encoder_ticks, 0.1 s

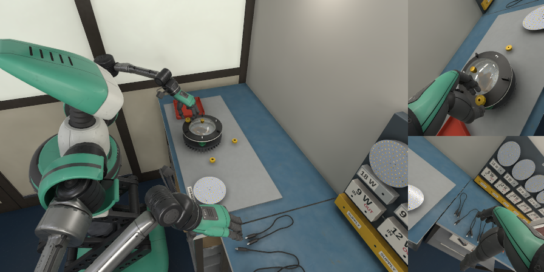R joints 111 110 -69 132 -87 79 -157, 387 -391 1017, 0 0 -100, 100 0 0, 96, tips 15 -12 123, 21 106 124, 4 106 125, -13 107 122, -28 104 102. L joints 138 85 -119 132 82 -58 22, 457 234 913, 0 2 -100, -88 47 1, 31, tips 15 -24 124, 24 -69 125, 6 -70 126, -10 -40 64, -21 -39 59. Torso joints 167. Base. Camera 296 -664 1605, 19 72 -67, 96 -27 -1
3306,3301,1267,3545,1059,2943,262,96,15,-12,123,21,106,124,4,106,125,-13,107,122,-28,104,102,3616,3014,691,3549,2984,1387,2298,31,15,-24,124,24,-69,125,6,-70,126,-10,-40,64,-21,-39,59,167,0,0,2048

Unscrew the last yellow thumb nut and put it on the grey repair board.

3306,3300,1266,3544,1059,2943,262,96,15,-12,123,21,106,124,4,106,125,-13,107,122,-28,104,102,3580,2995,714,3448,3235,1408,1873,31,15,-24,124,24,-70,125,6,-71,126,-10,-40,66,-21,-39,59,167,0,0,2048
